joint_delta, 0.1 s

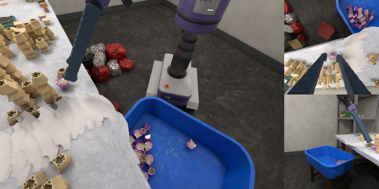R joints 28 55 108 68 -21 -31, 694 -509 762, 20 -48 -86, 92 38 0, 58. Torso joints 205. Camera 1012 -188 1112, -59 -8 -80, -21 98 6

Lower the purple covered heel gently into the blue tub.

R500500503488498511500
